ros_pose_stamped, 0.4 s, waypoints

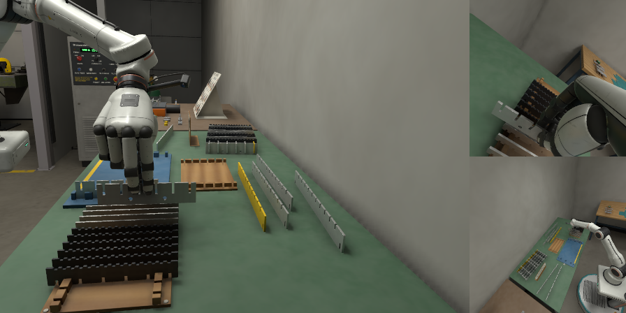R 529 -617 101, -1 -5 -100, -20 -98 6, 0, tips 21 56 176, 33 75 178, 8 76 178, -15 61 79, -31 60 72. Base. Camera 476 -1306 344, 33 91 -26, 94 -34 2
pose: {position: {x: 0.5292, y: -0.6174, z: 0.1005}, orientation: {x: 0.995, y: -0.101, z: -0.001, w: 0.028}}
gripper: {position: 0.0000}
thumb: {thumb_x: 0.0209, thumb_y: 0.0556, thumb_z: 0.1761}
index: {index_x: 0.0332, index_y: 0.0753, index_z: 0.1785}
middle: {middle_x: 0.0085, middle_y: 0.0761, middle_z: 0.1777}
ring: {ring_x: -0.0147, ring_y: 0.0607, ring_z: 0.0791}
little: {little_x: -0.0314, little_y: 0.0598, little_z: 0.0718}
base: {forward: 0.0000, left: 0.0000, turn_left: 0.000}

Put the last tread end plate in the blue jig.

pose: {position: {x: 0.5341, y: -0.4630, z: 0.1138}, orientation: {x: 0.995, y: -0.099, z: -0.011, w: 0.031}}
thumb: {thumb_x: 0.0222, thumb_y: 0.0714, thumb_z: 0.1709}
index: {index_x: 0.0313, index_y: 0.0668, index_z: 0.1754}
middle: {middle_x: 0.0081, middle_y: 0.0703, middle_z: 0.1746}
ring: {ring_x: -0.0142, ring_y: 0.0605, ring_z: 0.0794}
little: {little_x: -0.0307, little_y: 0.0597, little_z: 0.0718}
